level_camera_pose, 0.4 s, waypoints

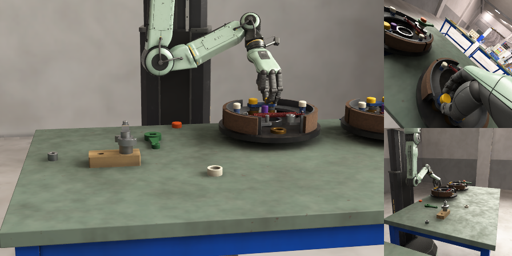R 259 425 1990, 0 100 0, 33 0 -95, 20, tips 18 37 148, 32 77 149, 8 76 149, -14 52 67. Base. Camera 1349, 0 26 97, 100 0 0
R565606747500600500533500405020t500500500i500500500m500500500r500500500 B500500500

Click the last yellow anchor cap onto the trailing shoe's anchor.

R565606748500600500533500405027t500496500i500504500m500504500
